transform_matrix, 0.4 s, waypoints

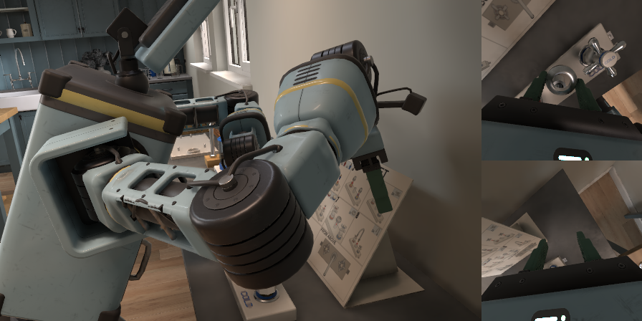R 466 -355 307, 29 -7 -96, -39 -92 -5, 56. L 340 -78 115, 11 -13 -98, -80 -60 -1, 55. Base. Camera 121 -917 570, 21 93 -29, 97 -24 -7
right matrix: 0.877 -0.386 0.286 0.466 -0.383 -0.921 -0.069 -0.355 0.290 -0.049 -0.956 0.307; gripper: 0.056
left matrix: 0.588 -0.801 0.112 0.340 -0.789 -0.599 -0.135 -0.078 0.175 -0.009 -0.985 0.115; gripper: 0.055
base: 0.000 0.000 0.000

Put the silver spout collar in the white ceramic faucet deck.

right matrix: 0.877 -0.386 0.286 0.466 -0.383 -0.921 -0.070 -0.354 0.291 -0.048 -0.956 0.307
left matrix: 0.590 -0.801 0.100 0.323 -0.790 -0.598 -0.133 -0.056 0.166 0.000 -0.986 0.092; gripper: 0.045
